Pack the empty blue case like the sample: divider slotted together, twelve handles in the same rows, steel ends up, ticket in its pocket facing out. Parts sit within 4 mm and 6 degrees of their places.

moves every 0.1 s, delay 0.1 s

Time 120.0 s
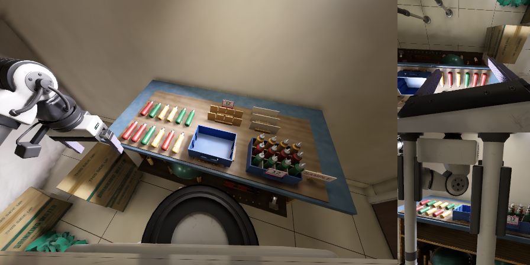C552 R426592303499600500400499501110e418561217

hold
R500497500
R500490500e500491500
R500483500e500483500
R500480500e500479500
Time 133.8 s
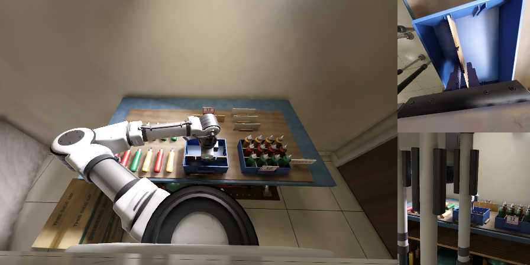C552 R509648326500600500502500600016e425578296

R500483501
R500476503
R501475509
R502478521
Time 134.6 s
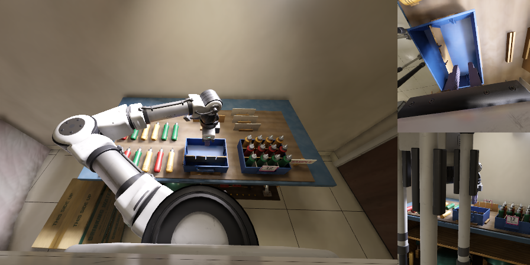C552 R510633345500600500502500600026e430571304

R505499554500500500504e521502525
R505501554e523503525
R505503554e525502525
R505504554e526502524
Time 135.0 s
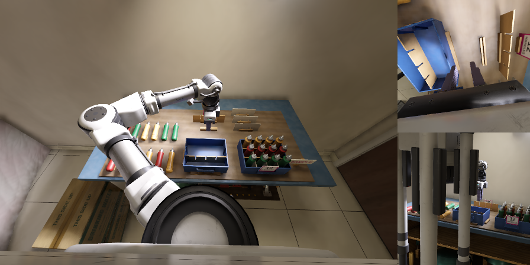C552 R512633367500600499502501600030e439572314

R505505553501499499500e528504524
R505506552e527505522
R504506546
R503506534
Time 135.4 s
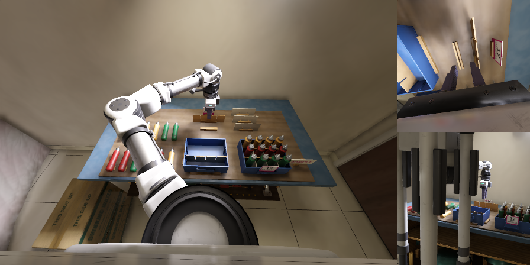C552 R514637388501600499501501600030e451575324

R502507521
R500503510
R500501503
hold
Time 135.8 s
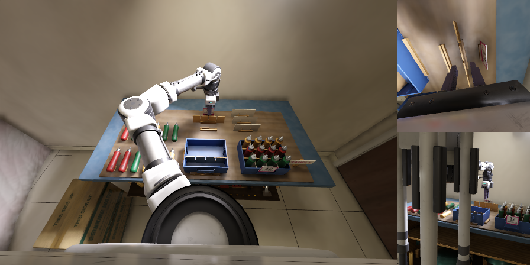C552 R514638393501600500501500600030e454577326

hold
R500507499500500501497
R500514499500500501492
R501521499500501501500
R500524500500500501488
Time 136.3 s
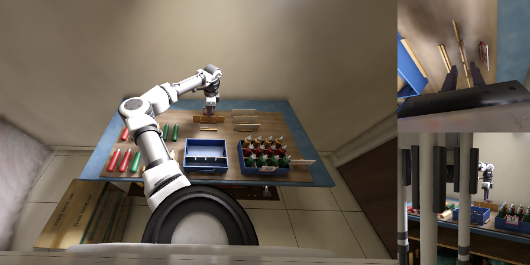C552 R514642393500600500501500600029e455579326

R500522500
R500518500501500500500
R500510500
R500504500
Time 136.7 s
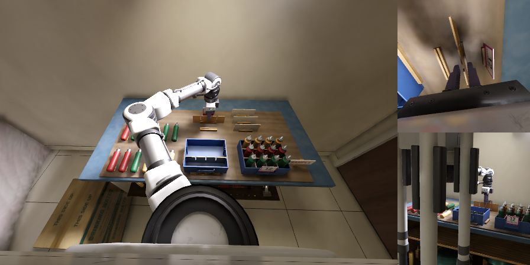C552 R514650393499600501502499600018e455583326

hold
R500500500500500500482
hold
hold
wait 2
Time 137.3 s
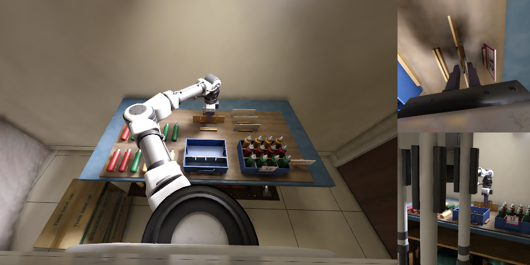C552 R514650393499600501502499600006e455583326

hold
R500499500
R500492500e499492500
R500483500
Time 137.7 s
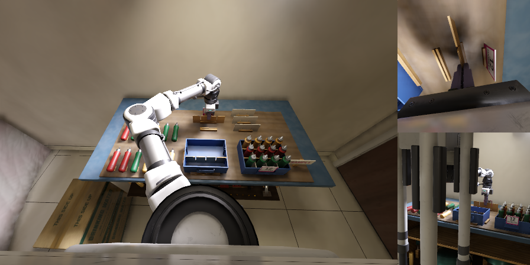C552 R514650393499600501502499600002e455582326

R500474498
R500469495
R498468485499500499500
R497470475
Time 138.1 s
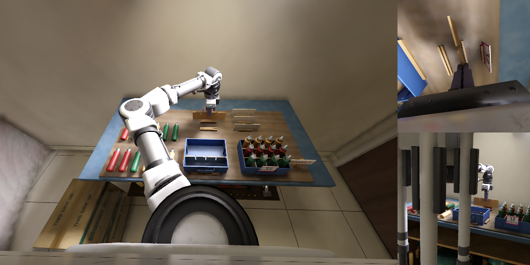C552 R514639392499600501502499600002e452576325

R495476463500500499500e475486482
R494481453500500498500e469487476
R493486447499500498500e468492473
R493491445499500498500e470497472
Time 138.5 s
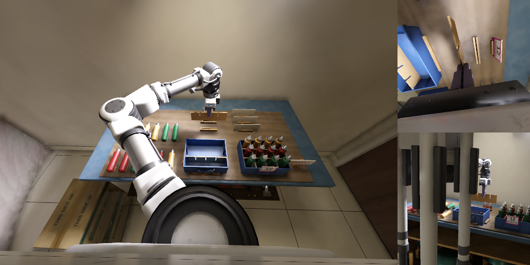C552 R512631375502600502502498600002e441573316

R494497445498500498500e472502472
R494498446499500498500e475501472
R494502446e477502472
R493505449499500499500e477505471
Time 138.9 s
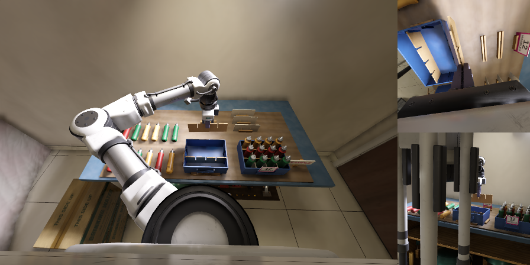C552 R510628353504600501502499600002e430572304

R495505461e485504479
R497505474499500499500e489505485
R499504487e494503492
R500502496
